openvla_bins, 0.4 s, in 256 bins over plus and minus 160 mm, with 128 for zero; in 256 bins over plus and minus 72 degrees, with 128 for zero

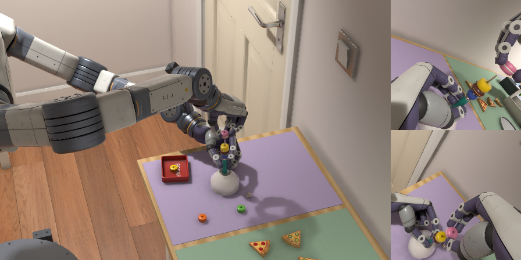R 70 5 1555, 1 77 63, 82 -37 44, 14, tips 15 31 124, 24 61 125, 6 61 125, -10 43 56, -22 42 51. L 74 83 1627, 10 78 -62, -99 8 -7, 6, tips 15 -35 125, 24 -56 126, 5 -57 125, -10 -43 56, -22 -42 51. Camera 1973, -1 -77 -63

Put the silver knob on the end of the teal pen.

129 129 130 128 128 128 0 128 128 128 128 128 128 128 128 128 128 128 128 128 128 128 128 128 128 128 128 128 0 128 128 128 128 128 128 128 128 128 128 128 128 128 128 128
